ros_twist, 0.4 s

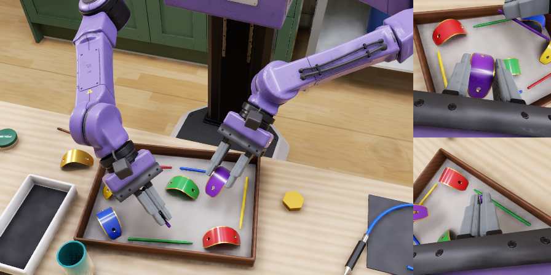R 709 90 73, 27 67 -69, 86 -49 -14, 5. L 590 167 83, 72 -27 -65, -24 -96 13, 34. Camera 1045 309 768, -60 -23 -77, -35 94 0

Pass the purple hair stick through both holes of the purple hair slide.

right_twist: {linear: {x: 0.052, y: -0.037, z: 0.017}, angular: {x: 0.27, y: 0.33, z: -0.60}}
right_gripper: {position: 0.000}
left_twist: {linear: {x: -0.043, y: -0.010, z: 0.011}, angular: {x: -0.44, y: 0.10, z: 0.13}}
left_gripper: {position: 0.025}
